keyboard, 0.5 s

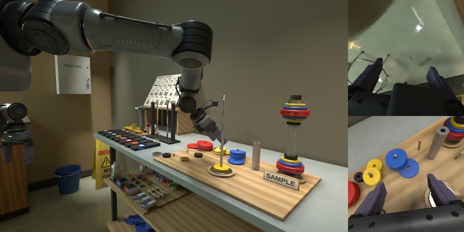R 193 192 801, 67 74 10, 22 -7 -97, 84. L -657 286 781, 0 100 0, 99 0 -16, 94. Base. Camera 309, 0 12 99, 100 -1 0

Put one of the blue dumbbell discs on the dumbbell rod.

R> d92 r3 w45 k1 e8
